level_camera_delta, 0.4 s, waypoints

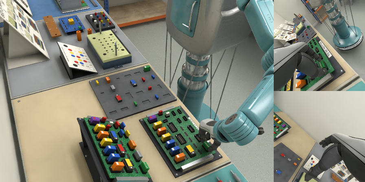R -61 388 936, 0 100 0, -91 0 -42, 96, tips 15 -12 123, 21 106 124, 4 106 125. L 245 743 563, 0 100 -2, 43 -1 -90, 14, tips 15 -26 124, 15 -65 126, 7 -45 62. Base. Camera 780, 1 67 74, 100 -1 0

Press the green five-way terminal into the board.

R500500500 L500500500500500500505t500504500i500496500m500501505 B500500500
